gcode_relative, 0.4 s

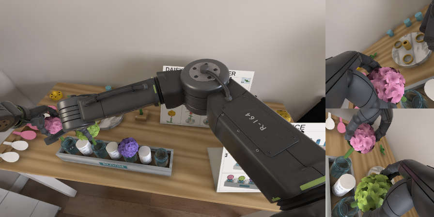R 445 231 226, 0 0 -100, 86 52 0, 60, tips 13 4 104, 20 76 105, 5 76 105, -8 34 54, -18 33 50. L 479 359 227, 0 0 -100, -100 -2 0, 59, tips 12 -4 104, 20 -76 106, 5 -75 105, -8 -34 54, -18 -33 49. Base. Head -6 49. Camera 131 -5 674, 65 -7 -76, -10 -99 0

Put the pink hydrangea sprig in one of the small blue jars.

T1 G91 G1 X0.0 Y0.8 Z-11.4 A0.0 B0.0 C0.0 S55.8
T2 G91 G1 X-1.5 Y0.5 Z-12.3 A0.0 B0.0 C0.0 S55.8
